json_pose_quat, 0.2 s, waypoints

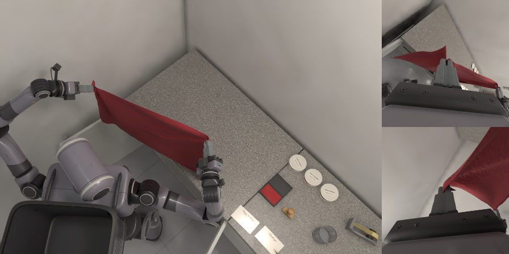R 218 -496 1327, 98 8 -20, -20 72 -67, 3. L 442 22 1336, 42 -61 -67, -21 -78 58, 2. Camera -214 -472 2509, 39 4 -92, 6 -100 -1
{"right": {"position": [0.218, -0.496, 1.327], "rotation": [0.598, -0.313, 0.708, -0.208], "gripper": 0.003}, "left": {"position": [0.442, 0.022, 1.336], "rotation": [0.327, 0.914, -0.027, 0.239], "gripper": 0.002}}

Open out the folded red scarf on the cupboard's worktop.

{"right": {"position": [0.182, -0.461, 1.327], "rotation": [0.635, -0.301, 0.689, -0.180], "gripper": 0.000}, "left": {"position": [0.427, 0.048, 1.337], "rotation": [0.323, 0.919, -0.024, 0.225], "gripper": 0.003}}
